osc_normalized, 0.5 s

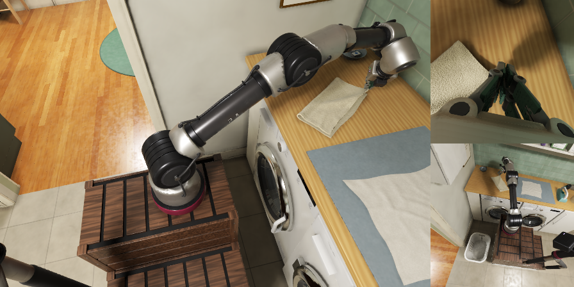R 501 -892 951, 48 -27 -83, -48 -87 0, 3. Camera -171 -160 1639, 61 -8 -79, -21 -98 -6

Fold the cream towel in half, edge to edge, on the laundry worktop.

[-0.026, -0.013, -0.092, 0.006, 0.001, -0.259, 0.54]
